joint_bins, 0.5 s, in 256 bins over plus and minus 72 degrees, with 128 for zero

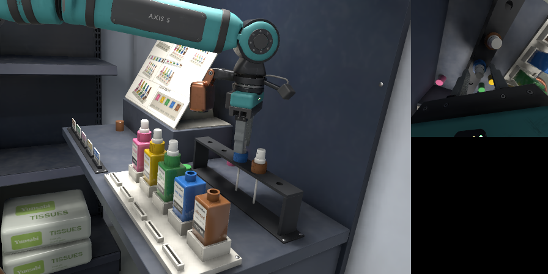R joints 2 20 78 0 82 -152, 856 -34 932, 0 0 -100, -50 -87 0, 46. Camera 650 -708 1165, 17 94 -31, 99 -15 9

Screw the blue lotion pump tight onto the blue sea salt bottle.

128 128 130 128 125 128 106
